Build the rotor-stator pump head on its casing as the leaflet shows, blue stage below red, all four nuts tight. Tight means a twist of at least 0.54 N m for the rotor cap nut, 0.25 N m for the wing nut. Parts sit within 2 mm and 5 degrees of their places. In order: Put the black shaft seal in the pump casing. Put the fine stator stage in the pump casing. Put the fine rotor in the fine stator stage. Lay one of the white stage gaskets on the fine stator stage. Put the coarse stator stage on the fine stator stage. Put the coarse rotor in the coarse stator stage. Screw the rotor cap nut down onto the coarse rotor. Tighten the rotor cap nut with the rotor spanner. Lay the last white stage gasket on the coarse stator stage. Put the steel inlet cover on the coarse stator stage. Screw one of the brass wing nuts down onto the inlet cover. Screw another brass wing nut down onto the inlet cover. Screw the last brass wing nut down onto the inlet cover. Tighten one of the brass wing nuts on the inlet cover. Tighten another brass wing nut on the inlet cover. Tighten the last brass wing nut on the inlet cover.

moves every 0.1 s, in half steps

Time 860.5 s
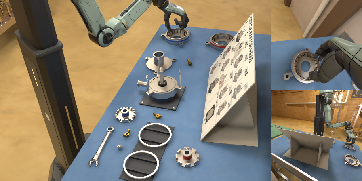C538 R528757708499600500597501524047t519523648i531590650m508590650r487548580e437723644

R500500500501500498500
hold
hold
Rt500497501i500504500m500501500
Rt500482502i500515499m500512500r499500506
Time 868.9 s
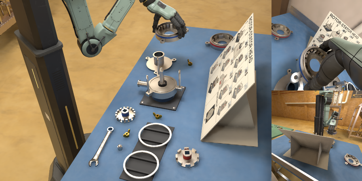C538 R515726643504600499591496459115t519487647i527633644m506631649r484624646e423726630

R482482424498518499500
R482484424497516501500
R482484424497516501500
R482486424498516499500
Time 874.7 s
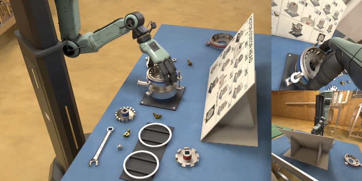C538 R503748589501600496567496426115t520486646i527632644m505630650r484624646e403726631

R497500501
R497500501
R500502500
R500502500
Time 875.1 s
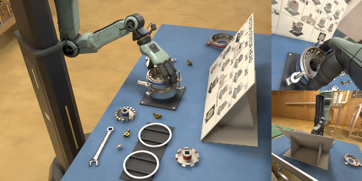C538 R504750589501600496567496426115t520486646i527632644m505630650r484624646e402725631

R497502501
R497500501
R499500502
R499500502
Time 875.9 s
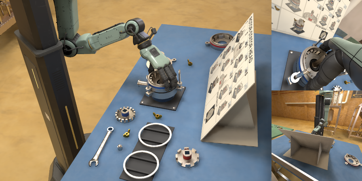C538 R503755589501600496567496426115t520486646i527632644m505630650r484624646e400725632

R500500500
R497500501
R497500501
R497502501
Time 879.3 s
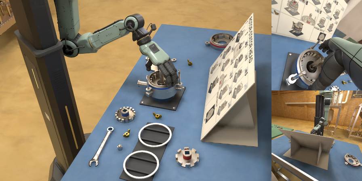C538 R503748589501600496567496426115t519475640i527639641m505639642r484639638e402725631

R500422500504500500500i500499500
R501424498506500501500
R501434498
R500448500503500502500
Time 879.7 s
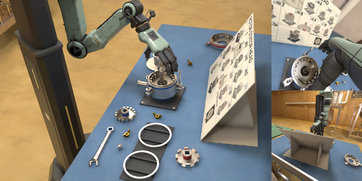C538 R503732589501600499567499426115t519475640i527638641m505639642r484639638e412726629

R500468500
R500486500
hold
hold
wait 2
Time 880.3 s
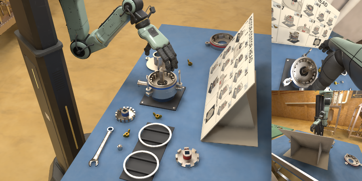C538 R503729589500600500567500425115t519475640i527638641m505639642r484639638e416726628

hold
R501500498
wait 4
Rt500502502i501497503m500498501r500492503
Rt500507505i502493506m501494504r499455502
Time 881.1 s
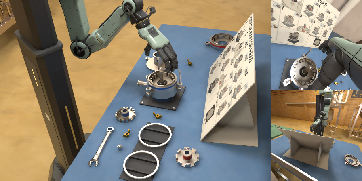C538 R504729589500600500567500425115t519475641i528637643m505638643r484634639e416726628

Rt501510507i503492506m502490506r501419475
Rt501511505i502490505m503490506r502423447
Rt500507503m502493504r503456447
Rr502488470
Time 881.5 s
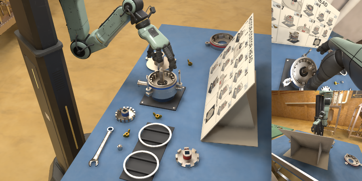C538 R503729589500600500567500425115t520486647i530626649m508627650r486548589e416726628

Rr501498491
Rr500500494
R501494491t500504501i501497501m500496500r500501494
R504478474500502500500t500508501i501493501m500493500
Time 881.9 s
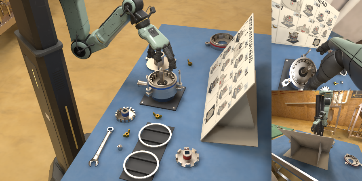C538 R504728587500600500567500425115t519489648i531624650m508624650r486548581e417727628

R500470453500504500500t500511501i500490501m500490500
R486476429500504500500t500511500i500490500m500490500
R468488416500506500500t500511500i500490500m500489500
R444500421500506500500t500511500i500490500m500489500
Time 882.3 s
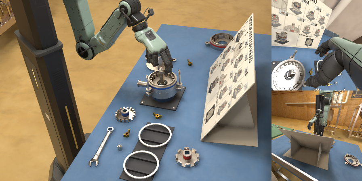C538 R499724572500600501564500423088t519503649i531610650m508611650r487548580e423726624

R427510434497506501500t500511500i500489500m500489500
R416520449497506501500t500511500i500489500m500489500
R413528463499506502500t500511500i500490500m500489500
R409536472499506502500t500510500i500490500m500489500
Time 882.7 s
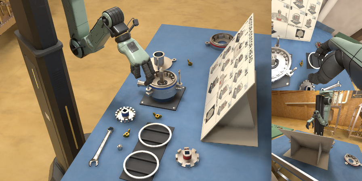C538 R480729561500600501561500420061t519517649i531597650m508597650r487548580e415726629

R410544480497508501500t500509500i500489500m500489500
R414550489497508501500t500507500i500495500m500495500
R422558494499506502500t500502500i500495500m500495500
R435568497499506502500t500502500
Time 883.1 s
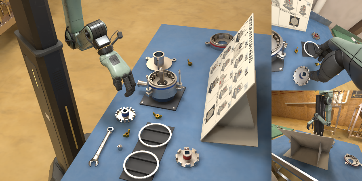C538 R462741558501600500557500418045t519524649i531589650m508588650r487548580e407724646

R453568500499506502500t501505499i500495499m500496499r500500499
R474556501t501500500i500499500m500499500r500500501
R490538501499502502500t500501500r500500501
R497518501t500499500i500501500r500500501
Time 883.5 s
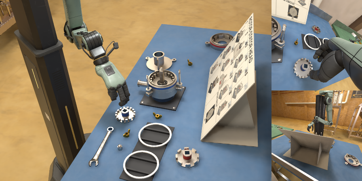C538 R457752558500600500555500416042t520526649i531587650m508587650r487548580e405722656

hold
hold
R506512501
R513526501
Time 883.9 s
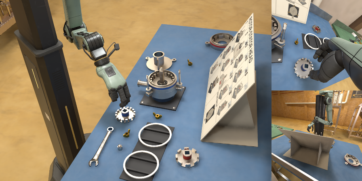C538 R458754558500600500554500416042t520526648i531587650m508587650r487548580e404722656

R518540501
R520550502498502499500
R513552501
R506548501
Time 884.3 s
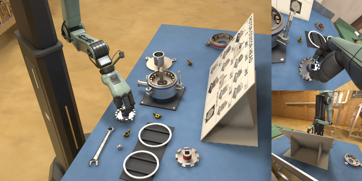C538 R461764558500600500554500416042t520526648i531587650m508587650r487548580e401721656

R502538501
R500526500
R500512500
hold
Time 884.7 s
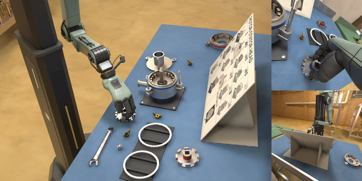C538 R461769559500600500554500416042t520526648i531587650m508587650r487548580e401721657

hold
Rt500501500i500499500m500498500
Rt500504500i500495500m500494500
Rt500508500i500492500m500491500
Rt500510500i500490500m500489500
Rt499510500i500489500m500494500
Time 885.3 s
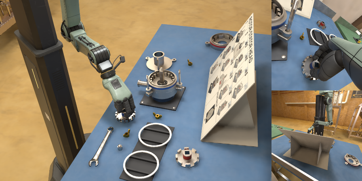C538 R461769558500600499554499416027t520532649i531579650m508579650r487548580e401721657

Rt500498500i500495500m500500499
Rt500501500i500500499m500497499
Rt501515496i499495498m500490496r500500498
Rt503529491i498488496m499484494r500500496
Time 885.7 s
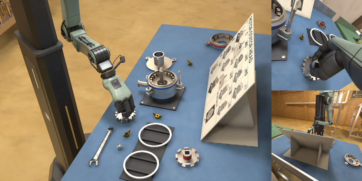C538 R461769558500600499554500416024t520533649i531575649m508577650r487549579e401721657

Rt504538485i497483494m499480491
Rr500500496
Ri497483494m499480491r500500497
Rr500500497
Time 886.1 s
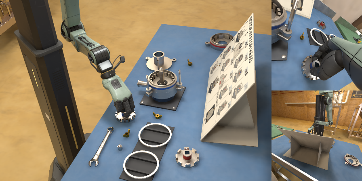C538 R461769559500600499554499416022t520535648i531574649m508577650r487549574e401721657

Rr500500497
hold
R500498500r500501497
R500486500
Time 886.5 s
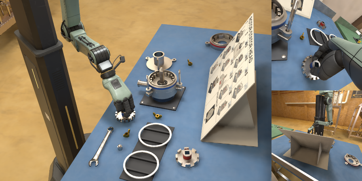C538 R461769559500600499554500416022t520535648i531575649m508577650r487549571e401721657

R501470498r500501497
R509448496500498500500
R522430494500496500500r500501498
R543424490500494500500
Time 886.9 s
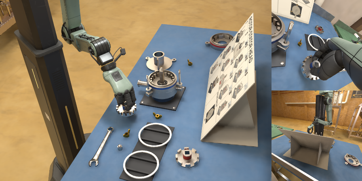C538 R465757558500600499555499417022t520535648i531575650m508577650r487550568e402722654

R565426487500492500500
R578434485503492499500t503536486r500501499
R584440487503492499500
R587442491500492500500
